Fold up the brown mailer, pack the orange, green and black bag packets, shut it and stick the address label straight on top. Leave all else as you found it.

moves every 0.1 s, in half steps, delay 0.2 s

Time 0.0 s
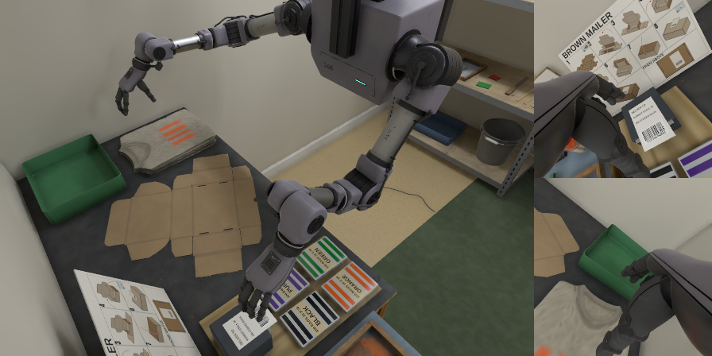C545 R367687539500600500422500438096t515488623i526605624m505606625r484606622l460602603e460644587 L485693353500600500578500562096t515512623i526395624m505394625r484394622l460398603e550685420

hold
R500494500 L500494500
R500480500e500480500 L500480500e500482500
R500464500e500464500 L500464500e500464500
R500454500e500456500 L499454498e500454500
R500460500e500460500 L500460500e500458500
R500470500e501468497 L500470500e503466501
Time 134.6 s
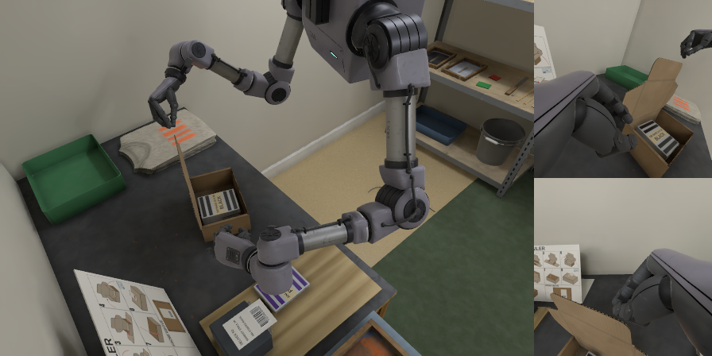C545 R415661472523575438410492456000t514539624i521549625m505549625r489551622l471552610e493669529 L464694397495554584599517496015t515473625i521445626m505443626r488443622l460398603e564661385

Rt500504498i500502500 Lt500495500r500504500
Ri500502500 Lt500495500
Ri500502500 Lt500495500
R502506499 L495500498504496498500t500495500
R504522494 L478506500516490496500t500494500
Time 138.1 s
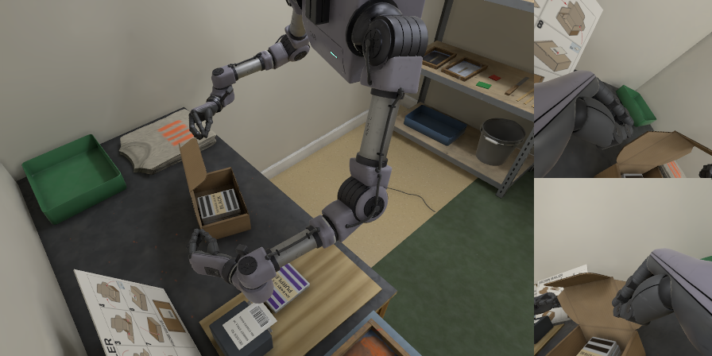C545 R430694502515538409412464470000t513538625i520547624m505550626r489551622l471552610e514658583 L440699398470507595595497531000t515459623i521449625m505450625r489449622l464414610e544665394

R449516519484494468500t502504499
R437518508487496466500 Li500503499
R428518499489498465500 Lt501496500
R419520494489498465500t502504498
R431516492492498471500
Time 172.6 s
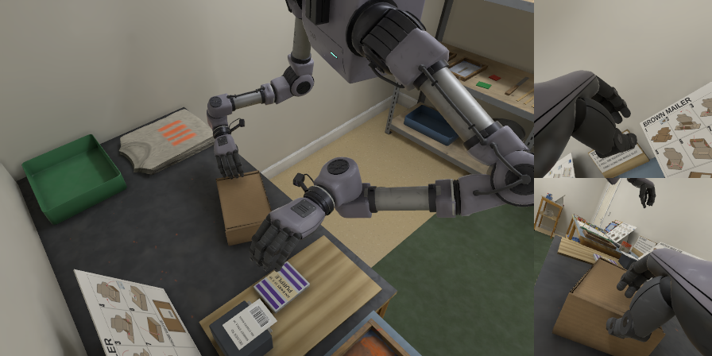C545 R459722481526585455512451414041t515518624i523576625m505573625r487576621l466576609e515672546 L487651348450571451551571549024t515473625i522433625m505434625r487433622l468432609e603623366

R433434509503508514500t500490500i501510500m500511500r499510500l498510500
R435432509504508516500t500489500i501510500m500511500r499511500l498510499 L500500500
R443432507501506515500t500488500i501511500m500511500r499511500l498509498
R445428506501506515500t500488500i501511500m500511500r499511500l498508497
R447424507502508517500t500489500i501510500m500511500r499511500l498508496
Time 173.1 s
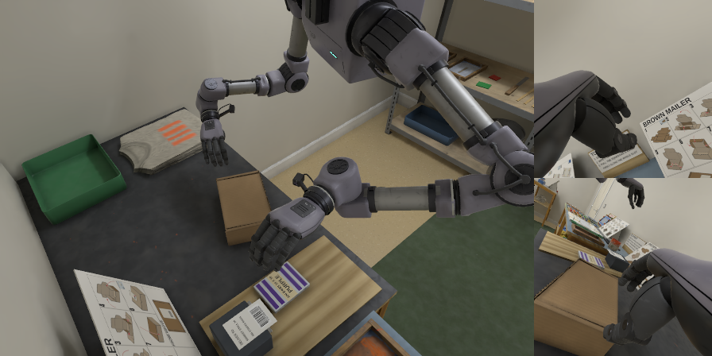C545 R446706483514589456512454412065t515507624i524587626m505588625r486587621l463589609e510671550 L487651348449571451551571549024t515473625i522433625m505434625r487433622l468432609e603623366

R452422507500508518500t500490499i501507500m500511500r499510500l498508496
R455418505499506516500t500493498i501506499m500508500r499508500l499506497
R460416505499506516500t500496499i500505499l499505497
R465414502497506517500
R474420502497506517500
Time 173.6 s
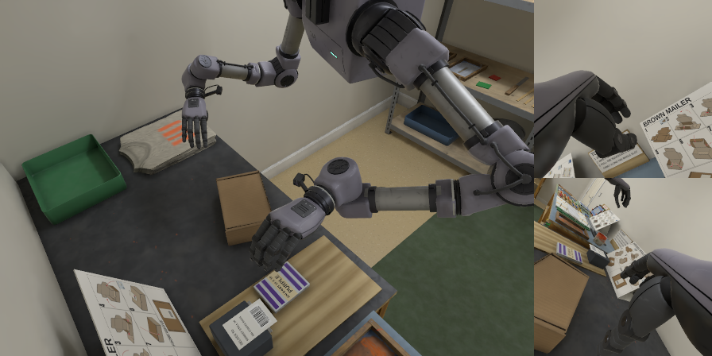C545 R432686485498590456513457411096t515490624i526602625m505605625r484604622l461599605e500669555 L487651348450571451551571549024t515473625i522433625m505434625r487433622l468432609e603623366

R485448501
R494482501
hold
hold
hold
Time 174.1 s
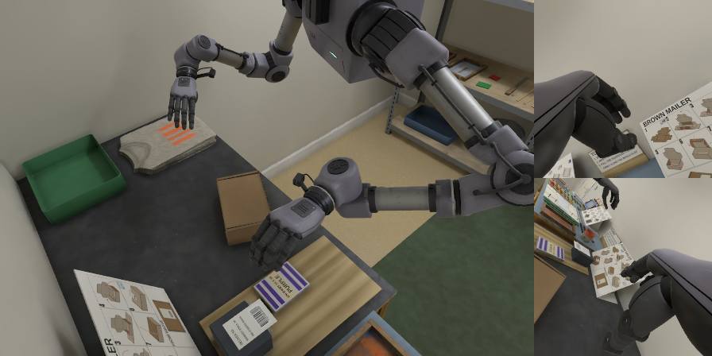C545 R426669485487589455514457411096t515488623i526604625m505606625r484606622l461599605e494666559 L487651348450571451551571549024t515473625i522433625m505434625r487433622l468432609e603623366

hold
B495499497
B483499489
B468498478
R508502503 B455498470
B449498466
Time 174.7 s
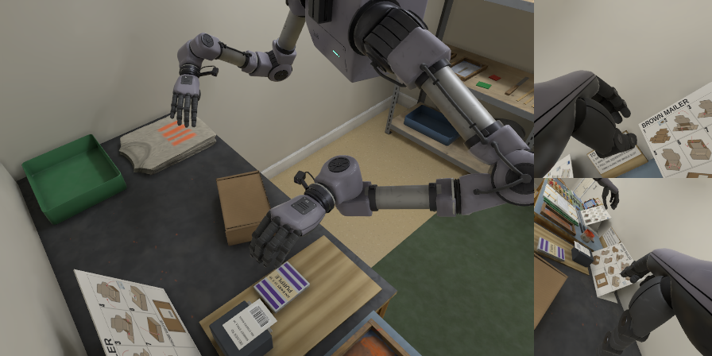C545 R429669489486588455512457411096t515488623i526604625m505606625r484606622l461599605e497666561 L488651351448571452552571548024t515473625i522433625m505434625r487433622l468432609e604623366

B451498468
B462498475
B479499486
hold
R494498496
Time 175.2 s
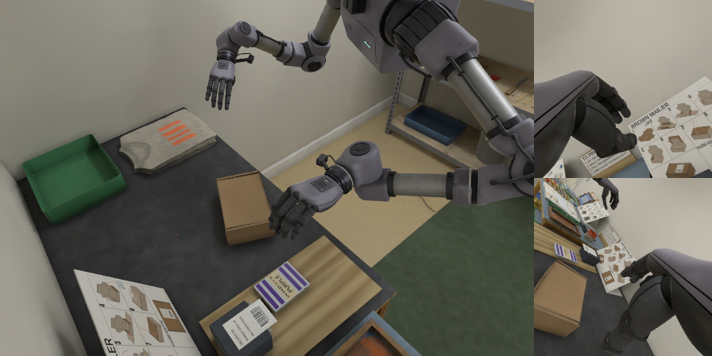C545 R453670510482589457503457410096t515488623i526604625m505606625r484606622l461599605e528666575 L497652366444571457557571543024t515473625i522433625m505434625r487433622l468432609e613623369

hold
hold
hold
hold
hold
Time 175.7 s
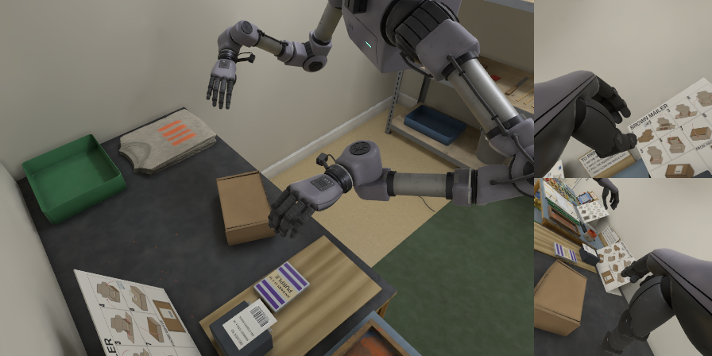C545 R453670510482588457503457410096t515488623i526604625m505606625r484606622l461599605e530666575 L496651366444571457557571542024t515473625i522433625m505434625r487433622l468432609e613623369

R500506500 L500506500e500506500
R500516500e500516500 L500516500e500516500
R500528500e500528500 L500528500e500528500
R500538500e500538500 L500538500e502544504
R500548500e502544499 L500548500e508564516
R500552500e504544498 L500552500e511576526
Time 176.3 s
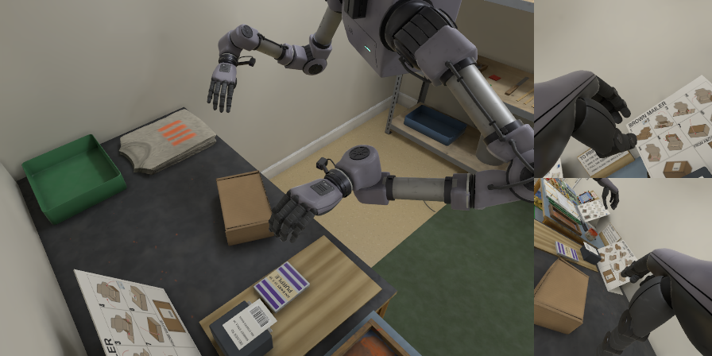C545 R453674510482588457503457410096t515488623i526604625m505606625r484606622l461599605e530669575 L496656366444571457557571542024t515473625i522433625m505434625r487433622l468432609e613626369

R500548500e504542498 L500548500e506562517
R500542500e500540500 L500542500e503548505
R500540500e500540500 L500540500e501544502
R500540500e498542501 L500540500e499538498
R500540500e500542500 L500542500e499540498
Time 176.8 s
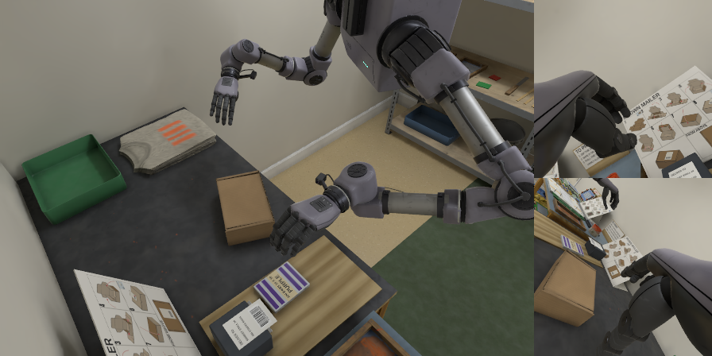C545 R453687510482588457503457410096t515488623i526604625m505606625r484606622l461599605e531680575 L496668366444571457557571542024t515473625i522433625m505434625r487433622l468432609e615642373

R499538498e498542501 L500540500e498538496
R500540500e500542500 L500540500e499542498
R500542500e500542500 L498542501e501546502
R500544500e500542500 L500544500e501546502
R500542500e500542500 L500542500e500542500
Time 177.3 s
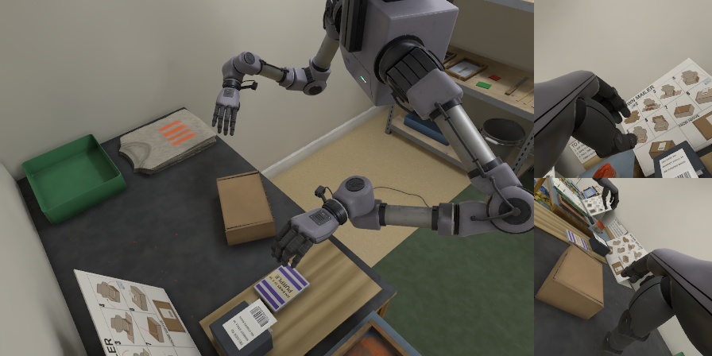C545 R453698510482588457503457410096t515488623i526604625m505606625r484606622l461599605e531691575 L496679366444571457557571542024t515473625i522433625m505434625r487433622l468432609e615653373

R500542500e501542502 L500540500e498538496
R500540500e501540502 L500540500e499540498
R500540500e500540500 L500540500e500540500
R500542500e500542500 L500542500e500542500
R500540500e500542500 L500540500e499540498
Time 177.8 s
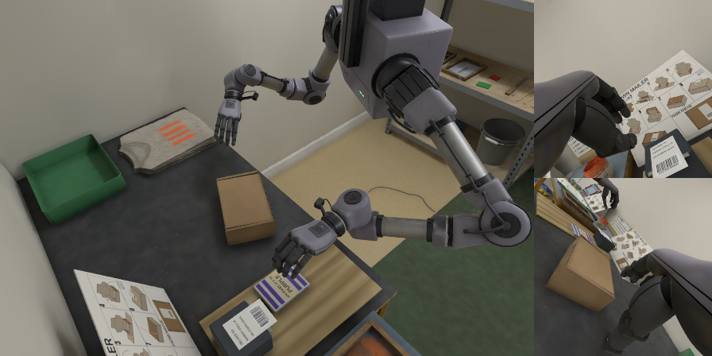C545 R453708510482588457503457410096t515488623i526604625m505606625r484606622l461599605e531702575 L496689366444571457557571542024t515473625i522433625m505434625r487433622l468432609e615664373

R500536500e499542503 L500538500e495530491
R500528500e494538505 L500528500e485500467
R500516500e496524505 L500514500e486492473
Le495496489
hold
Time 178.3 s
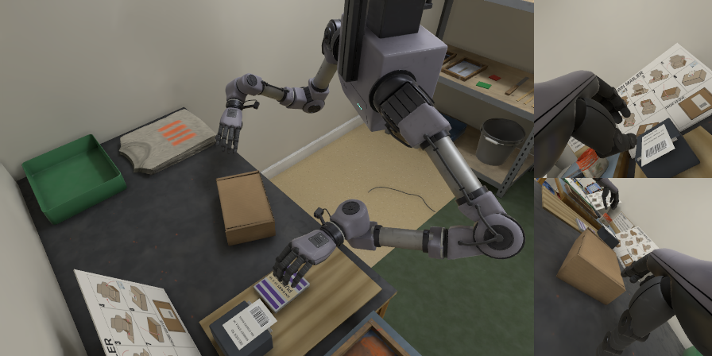C545 R453717510482589457503457410096t515488623i526604625m505606625r484606622l461599605e530713575 L496699366443571457557571542024t515473625i522433625m505434625r487433622l468432609e614672370

hold
hold
hold
L496524497498500501500t500498500r500501500l500501500
L493548499499500503500t500499500i500501500m500501500
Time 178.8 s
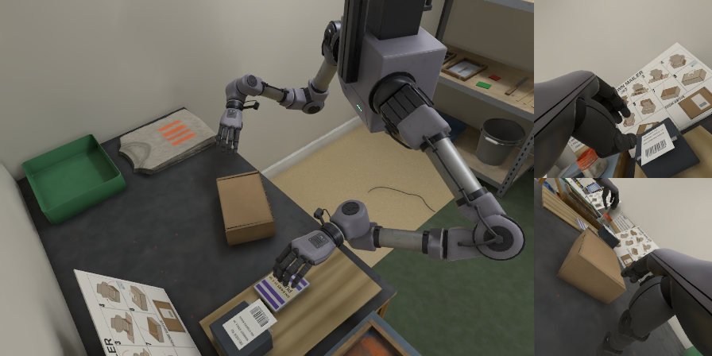C545 R453718510482588457503457410096t515488623i526604625m505606625r484606622l461599605e530714575 L496700366444571457557571542024t515473625i522433625m505434625r487433622l468432609e613671369

L492564502500500504500l500501500
L488566499497500504500
L487560491497500504500
L485554492497500504500
L483548489497500504500
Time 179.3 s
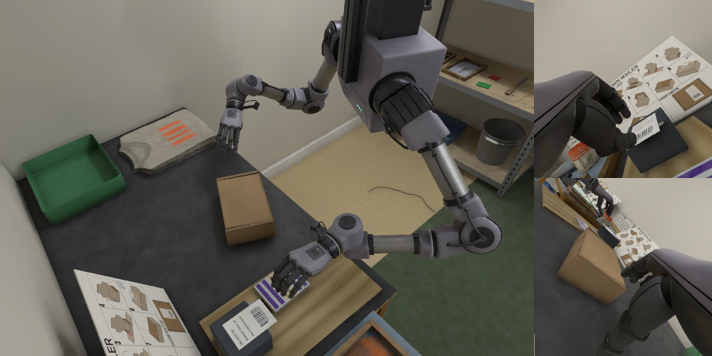C545 R453718510482589457503457410096t515488623i526604625m505606625r484606622l461599605e530714575 L494713365442569456555573541022t515472624i522434625m505435625r488434622l468433609e616693388

L482544487498500505500
L481532485
L481514485
L482504487500502500500
L482500487
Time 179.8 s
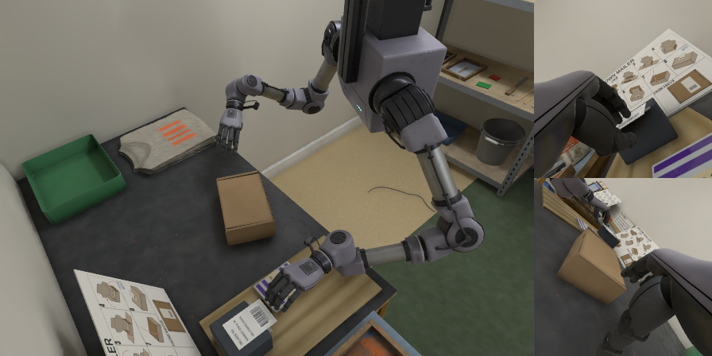C545 R453718510482589457503457410096t515488623i526604625m505606625r484606622l461599605e530714575 L490723362440566454552576540022t515472624i522434625m505435625r488434622l468433609e612701396

L481500485
L479498486
L480500488
L482500487
L488500490
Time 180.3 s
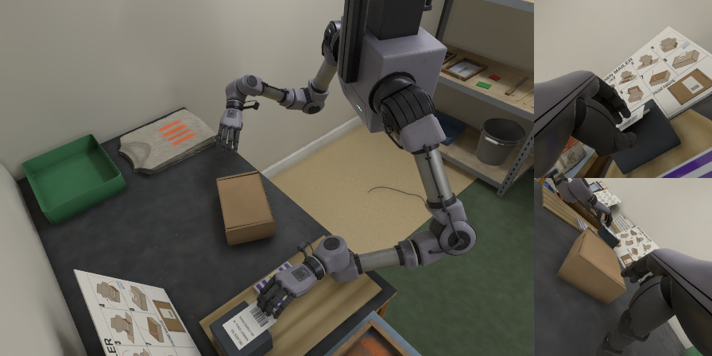C545 R453718510482588457503457410096t515488623i526604625m505606625r484606622l461599605e530714575 L484723358440566455552576539022t515472624i522434625m505435625r488434622l468433609e607703395

L495500494
hold
L500500500l500501500
Lt500496500i500503500m500503500r500504500l501504500
Lt500495500i500504500m500504500r500505500l501505500
Lt500495500i500504500m500504500r500505500l501505500
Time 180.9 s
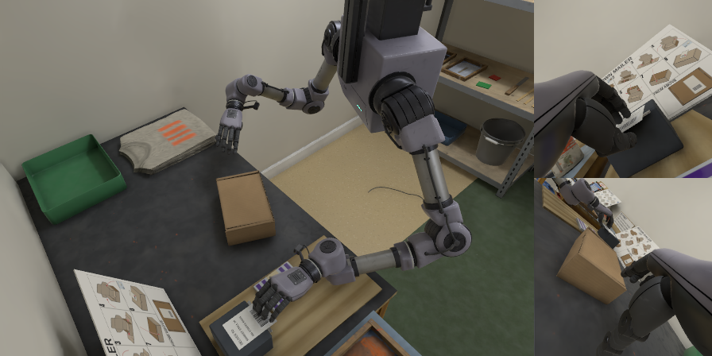C545 R453718510482588457503457410096t515488623i526604625m505606625r484606622l461599605e530714575 L482723357440566455552576539022t515472625i522435625m505435625r488434622l468434609e604704394

Lt500495500i500504500m500504500r500505500l501505500
Lt500495500i500504500m500504500r500505500l501505500
Lt500495500i500505500m500505500r500505500l501505500
Lt500495500i500505500m500505500r500505500l501506500
Lt500495500i500505500m500505500r500505500l501505500
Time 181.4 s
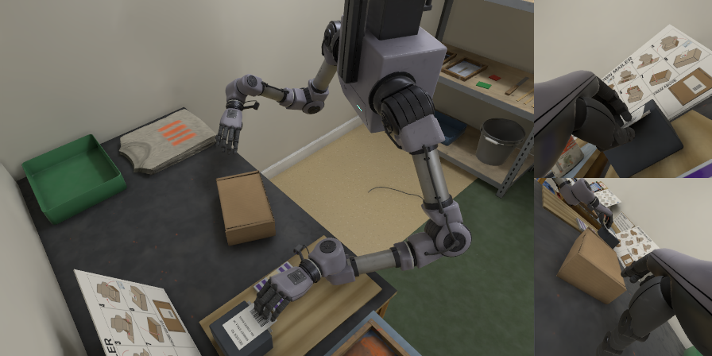C545 R453718510482588457503457410096t515488623i526604625m505606625r484606622l461599605e530714575 L482723357440566455552576539008t515464625i522441625m505442625r488443622l470442610e604704394

Lt500499500i500502500m500501500r500504500
Lt501486494i500506497m500504497
Lt503473488i499512495m500507496r500504498
Lt505466482i499517492m500510495r500506497
Lt504472486r501508497
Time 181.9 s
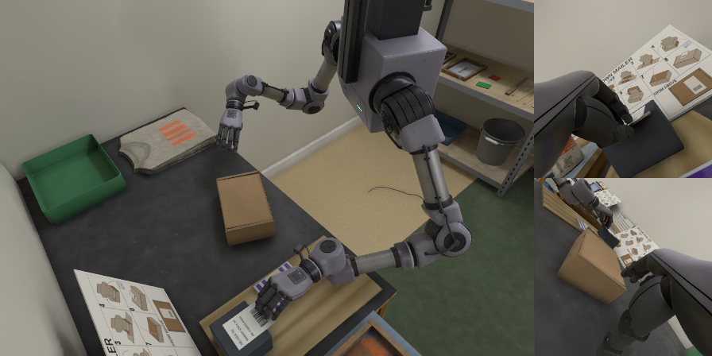C545 R453718510482588457503457410096t515488623i526604625m505606625r484606622l461599605e530714575 L482723357439565454552576539001t515459624i521445625m505443625r489446622l471447610e604704394

Li499517492m500511495r501508497
Lt504474487
Lr501508496
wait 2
L500496500
L500486500
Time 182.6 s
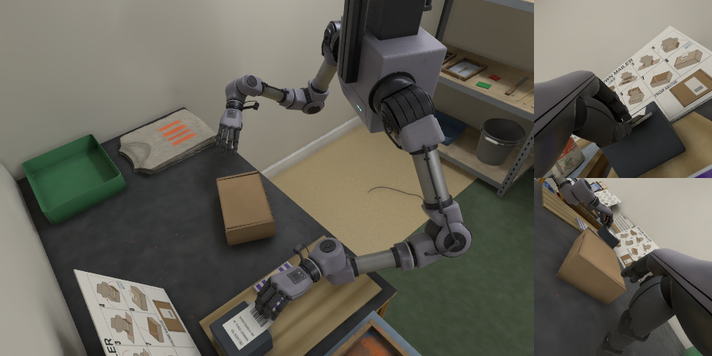C545 R453718510482588457503457410096t515488623i526604625m505606625r484606622l461599605e530714575 L482722356439565454552576539000t515456623i521445625m505444625r489446622l471448610e604704394

L503472501
L504462503503500496500
L506452504
L507444505503498496500t505480490i499514494m500507496r500501500l500501500
L507434505503498496500t505486493i499511495m500505497r500498501
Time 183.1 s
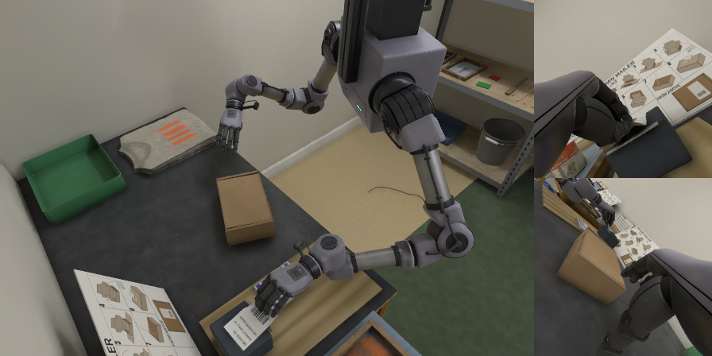C545 R453718510482588457503457410096t515488623i526604625m505606625r484606622l461599605e530714575 L482717357440566455553575539000t514454622i521447624m505446624r489451620l471448610e605702392

L511424508504500495500
L513416507503500496500t505482491i499512494m500506497r500499500
L513418507502500495500t505483493i499511496m500505498
L507450505t505480491i499513495
L502480504t506477489i499515494m500507497
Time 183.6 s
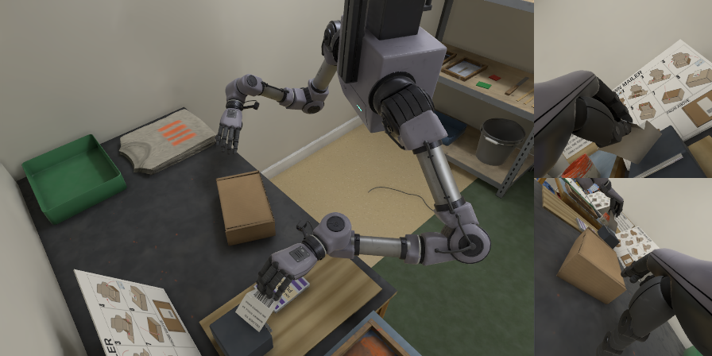C545 R453718510482588457503457410096t515488623i526604625m505606625r484606622l461599605e530714575 L484699359442570457556572542000t514455622i521447624m505447624r489451620l471448610e607690379

Lt505479489i499514493
Lt505485493i499511495m500505497r500499501
hold
hold
L497500499m500504498r500501500
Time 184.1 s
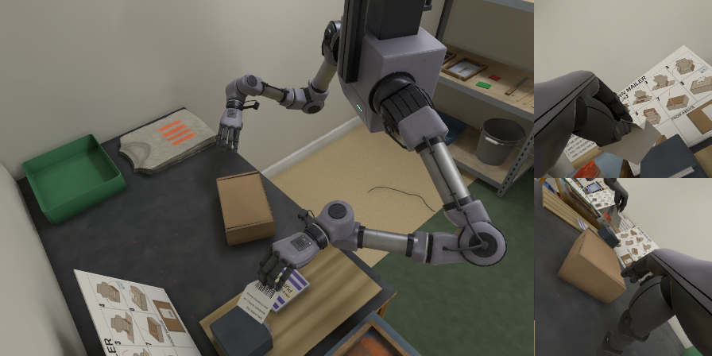C545 R453718510482589457503457410096t515488623i526604625m505606625r484606622l461599605e530714575 L485692360444571457557571542000t514455623i521447624m505447624r489450620l471448610e606678370

L496500497
hold
hold
hold
hold
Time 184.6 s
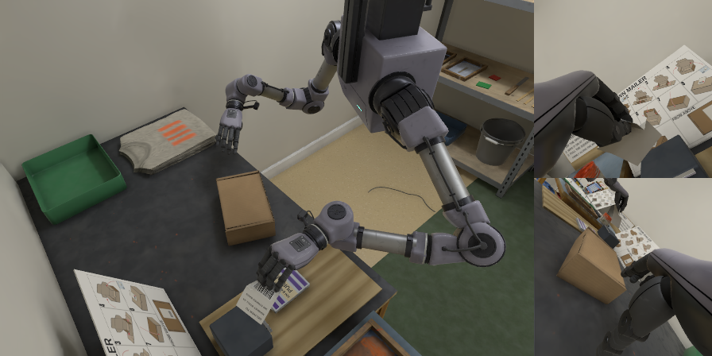C545 R453718510482588457503457410096t515488623i526604625m505606625r484606622l461599605e530714575 L485692359444571457557571542000t515455623i521447624m505447624r489451621l471448610e606679370

L483502506
L465502515
L453502526501502502500t505484493i499512495m500505498r500501500
L450500525t506479490i499514493m500506497
L439500522500504500500t506480490r500502499
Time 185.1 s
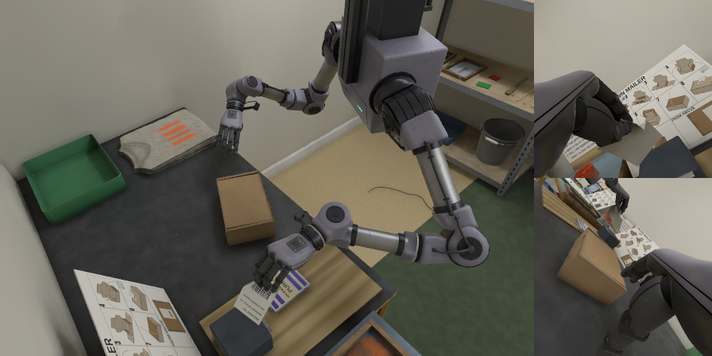C545 R453718510482589457503457410096t515488623i526604625m505606625r484606622l461599605e530714575 L482693360444571457557570543000t515455623i521447624m505447624r489451621l471448610e602695382

L422502531500504500500t505485494i499511495m500504498r500501500
L409502542500504500500t505484493i499512495m500505498
L407502543500504500500t505485493
L410502539498504501500i499511495
L417502536498504501500t505482491i499513494m500505497r500499500
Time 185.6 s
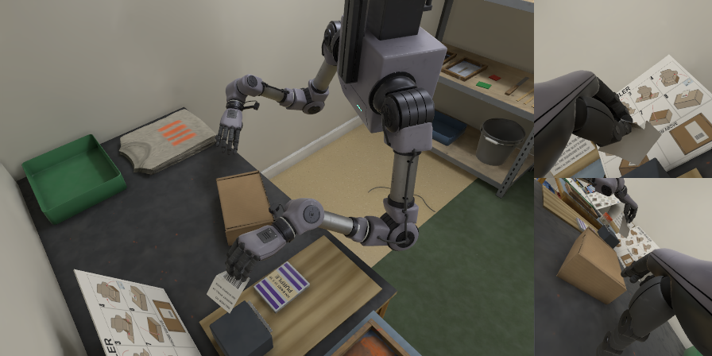C545 R453718510482589457503457410096t515488623i526604625m505606625r484606622l461599605e530714575 L463693368443571459558570541000t515455623i521447624m505447624r489452621l471448609e574718412

L443502525500504500500t505483492i499512494
Lt505482492i499513494
Lt505483492i499512494r500501500
L504500498t505485494i499511495m500504498
hold
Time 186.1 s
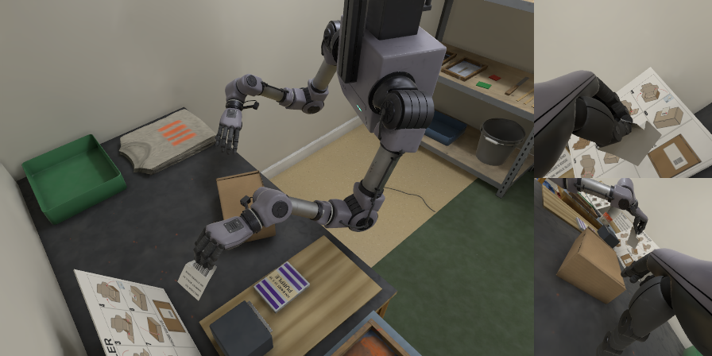C545 R453718510482589457503457410096t515488623i526604625m505606625r484606622l461599605e530714575 L446693375441571461559571539000t515455623i521447624m505447624r489451621l471448609e554718427

Lr500499500 B495498494
B483494482
B469490468
Lr500501500 B457486455
B449483447
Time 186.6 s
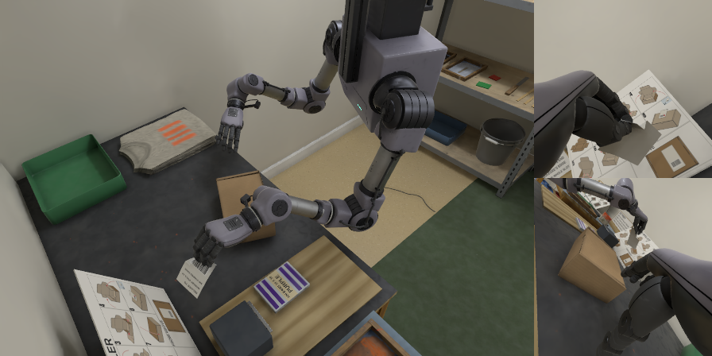C545 R455718513481588457501457410096t515488623i526604625m505606625r484606622l461599605e534714577 L445693379440571462560571538000t515455623i521447624m505447624r489452621l471448610e555718429

B442481440
B441482439
Lr500499500 B440482437
B444483441
B452485450
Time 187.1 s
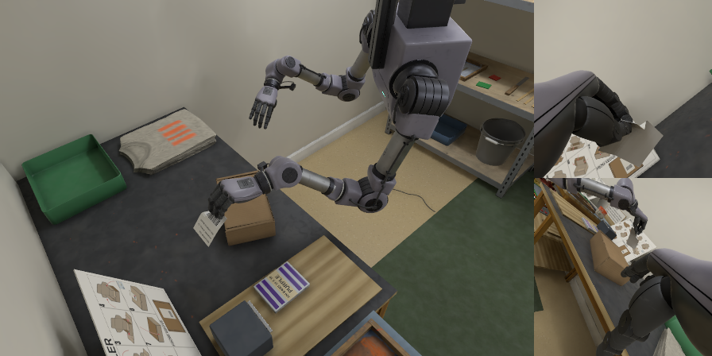C545 R487718550473588462483457411096t515488623i526604625m505606625r484606622l461599605e576714597 L451693419434571474566571526000t515455623i521447624m505447624r489452621l471448609e568718447

B463488461
B475492474
B488496487
hold
hold
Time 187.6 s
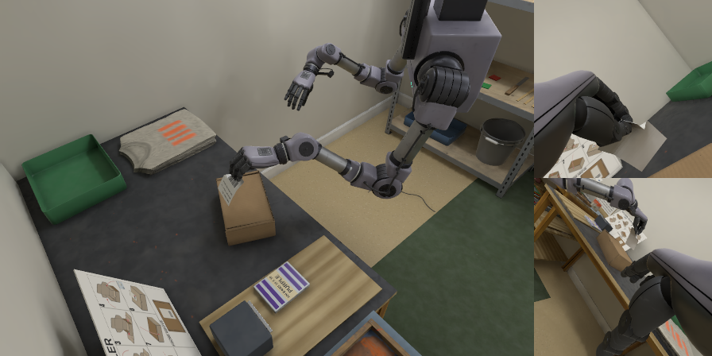C545 R520718575467588467468457416096t515488623i526604625m505606625r484606622l461599605e615714606 L463694452431571485570570514000t515455623i521447624m505447624r489451621l471448609e581718460

hold
hold
hold
hold
hold
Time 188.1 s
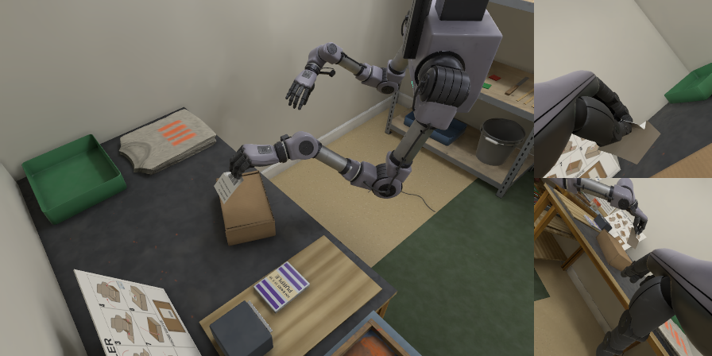C545 R520718575467588467468457416096t515488623i526604625m505606625r484606622l461599605e616714606 L462693453431571486570571514000t515455623i521447624m505447624r489451621l471448609e582718460

L502512499500502500500
L505526497
L505534497
L502534499
L497534499
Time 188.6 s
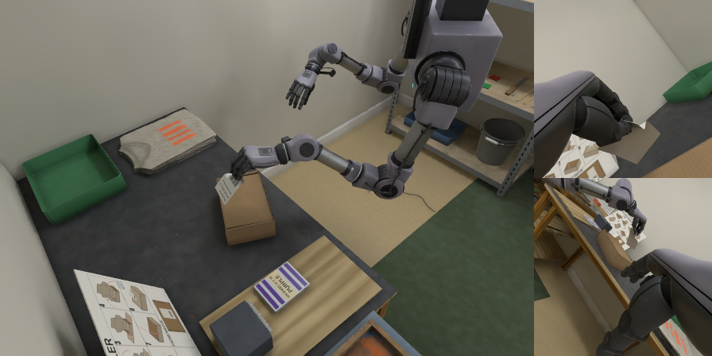C545 R520718575467588467468457416096t515488623i526604625m505606625r484606622l461599605e616714606 L462695453431571487570571513000t515455623i521447624m505447624r489451621l471448609e583719459

L500534500
L510530502
L520524503
L522522504t505484493i499512495r500501500
L521522503t502481491i499511496
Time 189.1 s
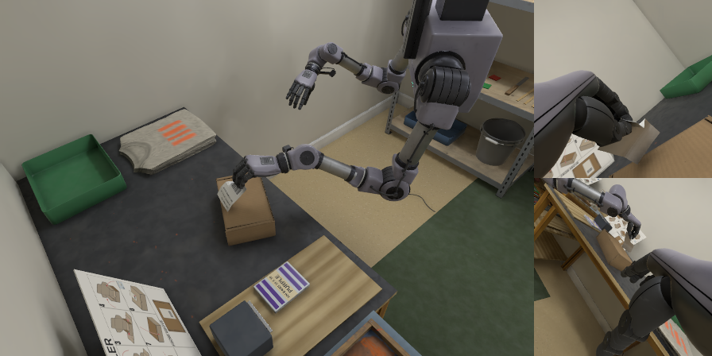C545 R520718575467588467468457416096t515488623i526604625m505606625r484606622l461599605e616714606 L463705453431571487570571513000t515456623i521446624m505447624r489451621l471448609e588720458

L520524503
L520526503i499512495r500501500l500501500
L517526503i499513495
L515526503
L513530503
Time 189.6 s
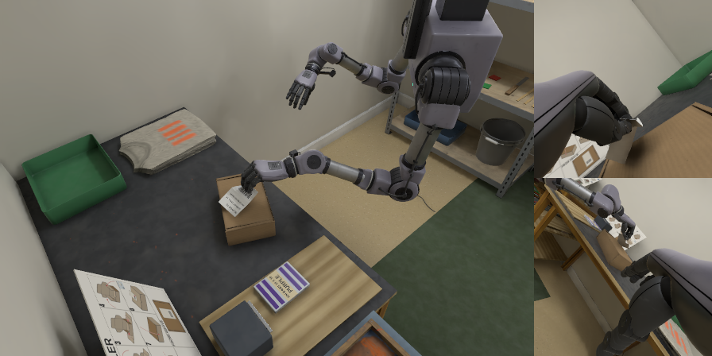C545 R520718575467588467468457416096t515488623i526604625m505606625r484606622l461599605e616714606 L469711454431571487570571513000t515454623i521446625m505449623r489452621l471449610e595721458

L513530503
L510530502
L507528501
L504518500t503481491i499514494
Lt503480490m500504499
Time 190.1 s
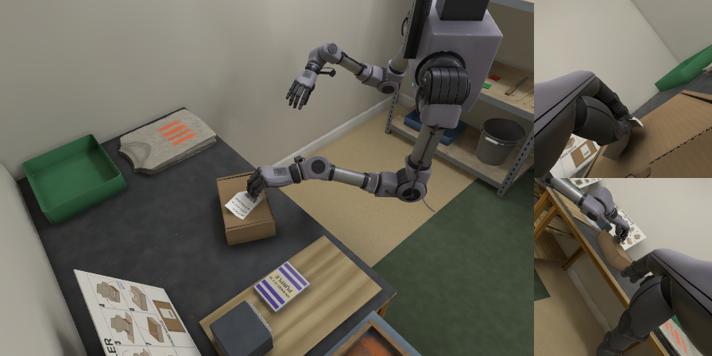C545 R520718575467589467468457416096t515488623i526604625m505606625r484606622l461599605e616714606 L473718455431571487570571513000t515454623i521446625m505449623r489453621l471449609e601721457

Lt504478488i499516492m500505498r500501500
Lt504475486i499518491m500506497r500501499
hold
L497496499
L497488499i498519491m500507497r500501500
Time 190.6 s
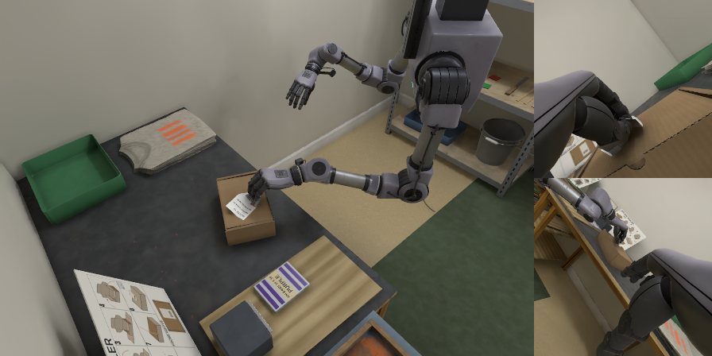C545 R520718575467588467468457416096t515488623i526604625m505606625r484606622l461599605e616714606 L473720455430570487569571513000t516453622i521445625m505448624r489454621l471449609e602721456

L495480498
L493476499
L490476498
L490478498t505475486m500506497r500499500
L490480498
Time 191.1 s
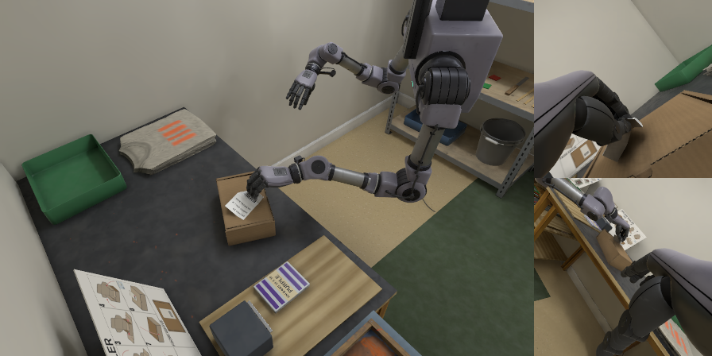C545 R520718575467588467468457416096t515488623i526604625m505606625r484606622l461599605e616714606 L472717454431571487570571513000t515453622i521446625m505449624r489455620l471449609e600721457

L491482500
L496488500
L498494501
hold
hold
